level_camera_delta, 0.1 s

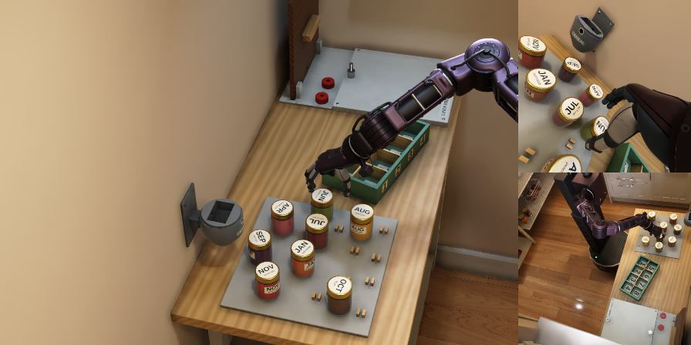R 97 1276 1382, -1 100 1, -95 -1 30, 64, tips 13 1 105, 19 78 105, 5 78 105, -8 34 55, -18 32 50. Base. Camera 1417, -3 66 75, 100 4 0

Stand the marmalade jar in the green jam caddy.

R474494453499500500501t500500500i500501501m500500500r500500500l500500501 B500500500
